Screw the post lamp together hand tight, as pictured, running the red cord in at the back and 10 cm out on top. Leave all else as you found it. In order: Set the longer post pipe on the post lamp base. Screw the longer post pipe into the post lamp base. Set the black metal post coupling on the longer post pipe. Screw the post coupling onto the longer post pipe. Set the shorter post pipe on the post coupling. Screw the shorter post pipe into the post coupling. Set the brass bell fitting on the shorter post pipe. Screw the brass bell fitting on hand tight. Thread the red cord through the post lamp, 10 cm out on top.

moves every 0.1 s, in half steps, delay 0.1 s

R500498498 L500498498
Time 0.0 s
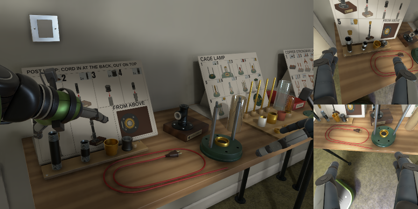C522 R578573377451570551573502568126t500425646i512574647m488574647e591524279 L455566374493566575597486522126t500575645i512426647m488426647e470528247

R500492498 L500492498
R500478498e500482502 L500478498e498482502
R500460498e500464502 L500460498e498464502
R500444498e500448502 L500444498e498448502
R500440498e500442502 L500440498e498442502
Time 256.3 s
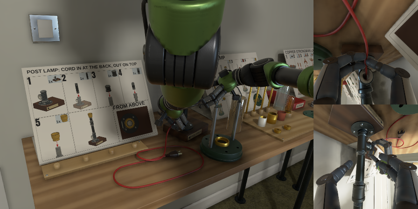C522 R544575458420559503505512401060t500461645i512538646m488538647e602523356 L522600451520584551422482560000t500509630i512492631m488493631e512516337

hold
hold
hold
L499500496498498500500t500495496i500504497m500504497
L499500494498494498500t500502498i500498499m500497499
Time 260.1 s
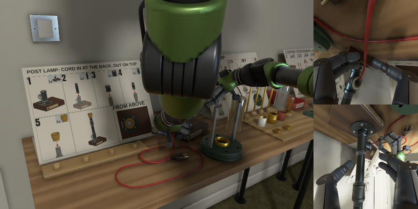C522 R544575458420559503505512401060t500461645i512538646m488538647e602523356 L521607443526573563403519518024t500522630i512480630m488480631e511518332

L501496494487498505500
L501494496487498505500t500495500i500505500m500505500
L501496496t500495500i500505500m500505500
Lt500495500i500505500m500505500
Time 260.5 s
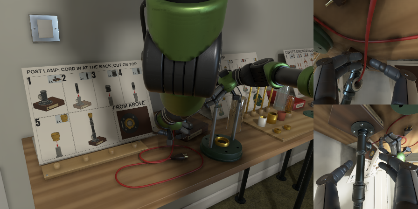C522 R544575458420559503505512401060t500461645i512538646m488538647e602523356 L521607442524577559403517517014t500516630i512485630m488485631e512517333

Lt500495500i500505500m500505500
Lt500495500i500505500m500505500
Lt500495500i500505500m500505500
Lt500495500i500505500m500505500
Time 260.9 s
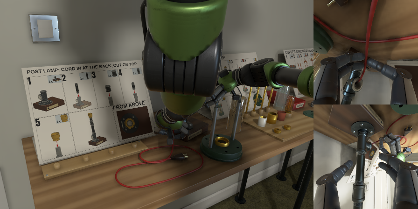C522 R544575458420559503505512401060t500461645i512538646m488538647e602523356 L522607442524578558403517516003t500511630i512490631m488490631e512517333

Lt500494500i500505500m500506500
Lt500499499i500506499m500506499
L500498498500502502500t500496497i500503498m500503498
L498496502500510508500t500493496i500505497m500505497
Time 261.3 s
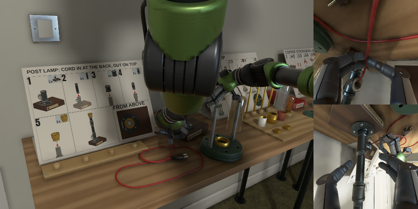C522 R544575458420559503505512401060t500461645i512538646m488538647e602523356 L522607442524578558403517516001t500511632i512492632m488492633e512517333

L495492505501522516500t500490495i500506496m500506496
L496490509501530524500t500490494
L494488509501534526500
L496488511502534528500
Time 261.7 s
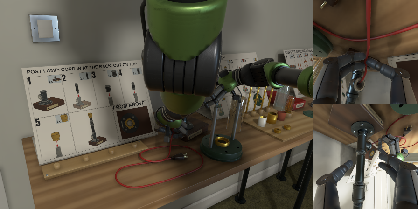C522 R544575458420559503505512401060t500461645i512538646m488538647e602523356 L521606443523580555404509527000t500509631i512492632m488493632e512517333

L494488511502534528500t500492495
L497486515502534528500
L499484516501534526500
L503482522503530522500
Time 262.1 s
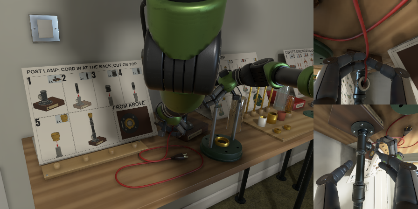C522 R544575458420559503505512401060t500461645i512538646m488538647e602523356 L520605445521583552411494544000t500509631i512492632m488493631e512517334

L508478527504526518500
L511476530505520515500
L512476528506518511500
L508482521504512507500
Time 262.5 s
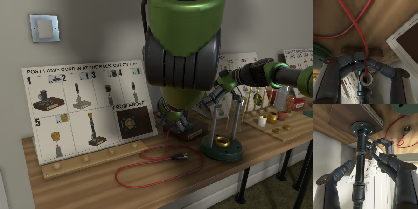C522 R544575458420559503505512401060t500461645i512538646m488538647e602523356 L521602450519584551418485556000t500509631i512492632m488493631e512516336

hold
hold
hold
hold
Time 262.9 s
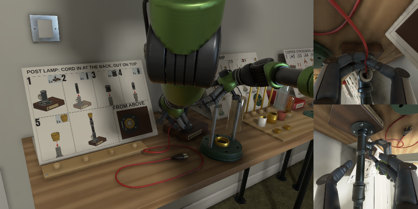C522 R544575458420559503505512401060t500461645i512538646m488538647e602523356 L522600452519584551421482559000t500509631i512492632m488493631e512515338

hold
hold
L501500496502498498500
L501502494501494496500t500498497i500502498m500501498
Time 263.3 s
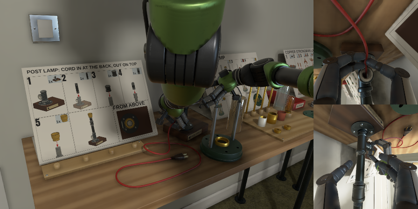C522 R544575458420559503505512401060t500461645i512538646m488538647e602523356 L522600452519584551421482559000t500509631i512492632m488493631e512515338

L499506488500486490500t500506499i500494499m500493499
L498510482499478484500t500511499i500489499m500488499
L497514476497474478500t500512500i500488500m500488500
L497514476497472476500t500508500i500492500m500492500
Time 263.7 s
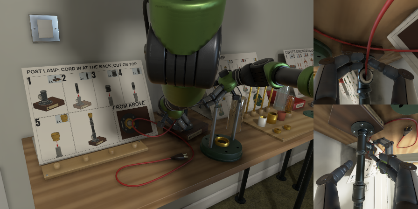C522 R544575458419559503505512401060t500461645i512538646m488538647e602523356 L522601450520583552416487553014t500516629i512485630m488485630e512516337

L497514474497470476500t500503500
L497514474497470476500i500499500m500499500
L497514474497468476500
L497514476497468476500
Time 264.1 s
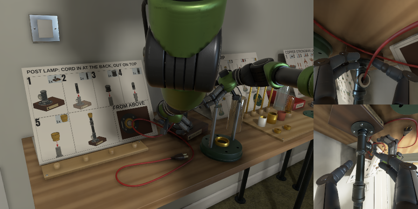C522 R544575458420559503505512401060t500461645i512538646m488538647e602523356 L522604447522581554408499539024t500521629i512480631m488480631e512516335

L499514476497470476500
L499514476497470478500
L498512480498476482500
L499508484499482486500
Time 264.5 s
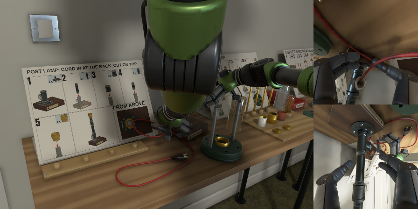C522 R544575458420559503505512401060t500461645i512538646m488538647e602523356 L522606444523579557403512523024t500521629i512480631m488480631e512517334

L498504490498488490500
L499502494
hold
L500498498500500500500
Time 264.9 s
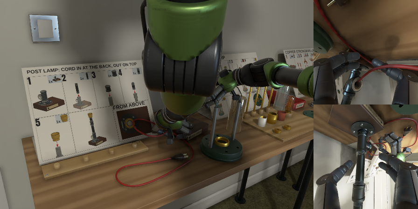C522 R544575458420559503505512401060t500461645i512538646m488538647e602523356 L521607442523578558403517516024t500521629i512480631m488480631e512517333

hold
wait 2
L498500498496508511500
L494500499494516522500
L492500502490524531500
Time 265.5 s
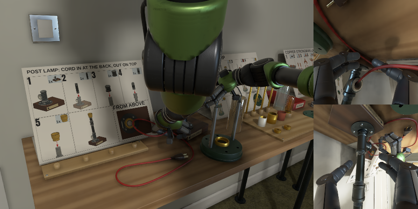C522 R544575458420559503505512401060t500461645i512538646m488538647e602523356 L521607442523579557403515518024t500521629i512480631m488480631e512517333

L490500502489528535500
L490500502487528537500
L491500504488528539500
L490500502488528539500
